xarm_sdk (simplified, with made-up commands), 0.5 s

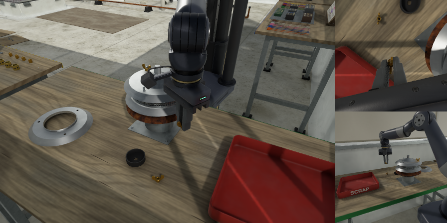R 529 283 153, -1 -1 -100, -31 -95 1, 11. Base. Camera 891 509 507, -64 -49 -60, -61 79 0
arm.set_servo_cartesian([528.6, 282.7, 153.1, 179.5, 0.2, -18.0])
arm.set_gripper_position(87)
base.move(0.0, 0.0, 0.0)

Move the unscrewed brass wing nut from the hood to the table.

arm.set_servo_cartesian([566.9, 308.8, 38.5, 179.7, -0.1, -23.6])
arm.set_gripper_position(0)
base.move(0.0, -0.2, 0.0)
